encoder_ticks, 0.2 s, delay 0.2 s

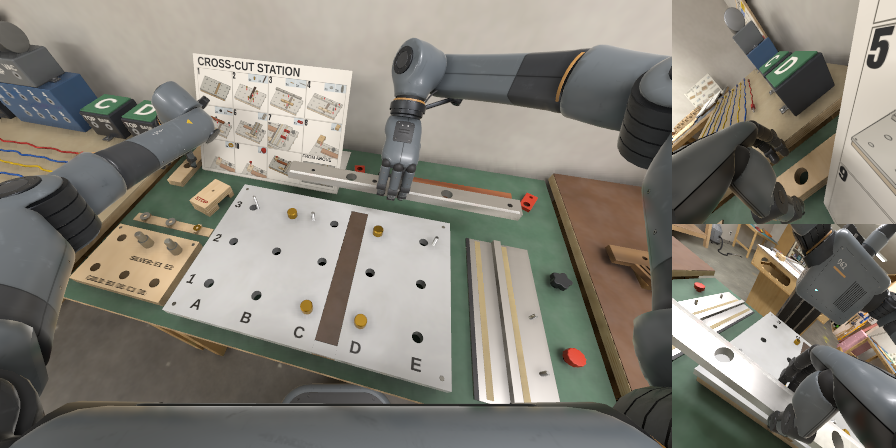R joints 96 49 -106 66 -40 99 42, 524 -133 141, -1 0 -100, -97 26 1, 34, tips 16 20 124, 26 70 125, 6 71 125, -15 71 121. L joints 63 49 -67 54 46 -81 99, 721 449 46, 1 1 -100, -26 -97 -1, 58, tips 17 -10 123, 27 -84 124, 6 -84 124, -16 -84 121. Torso joints 609. Base. Head 0 53. Camera 125 0 535, 60 0 -80, 0 -100 0
3135,2604,844,2802,1596,3173,2524,34,16,20,124,26,70,125,6,71,125,-15,71,121,2768,2600,1285,2660,2566,1127,3173,58,17,-10,123,27,-84,124,6,-84,124,-16,-84,121,609,0,0,2048,2049,2651

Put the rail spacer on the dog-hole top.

3160,2513,873,2830,1635,3120,2629,19,21,59,110,24,48,118,6,58,121,-15,66,120,2766,2604,1286,2666,2565,1126,3176,58,17,-10,123,27,-83,124,6,-85,124,-16,-84,121,609,0,0,2048,2050,2651
